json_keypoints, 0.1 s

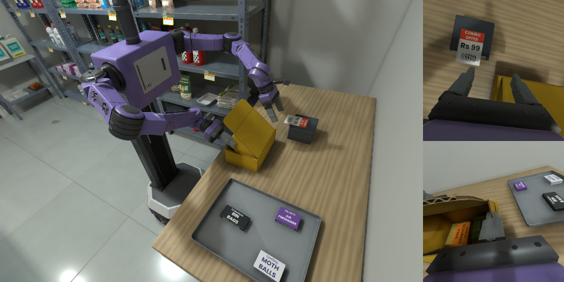R 553 -63 124, 94 -1 -35, -2 -100 -2, 2. L 660 172 148, 46 1 -89, 1 -100 0, 80. Base. Camera 859 -629 739, -44 59 -68, 85 52 -10
{"right": {"points": [440.8, -62.1, 166.0, 553.4, -52.3, 124.0, 552.9, -74.4, 123.5]}, "left": {"points": [604.2, 171.5, 254.0, 660.4, 122.2, 147.6, 659.2, 222.2, 147.7]}, "base": [0.0, 0.0, 0.000]}

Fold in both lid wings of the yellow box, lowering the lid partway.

{"right": {"points": [441.4, -62.7, 165.6, 553.9, -51.7, 123.6, 553.5, -75.6, 123.0]}, "left": {"points": [626.2, 111.9, 238.8, 675.5, 62.7, 129.1, 674.1, 162.7, 129.2]}, "base": [0.1, 0.0, 0.000]}
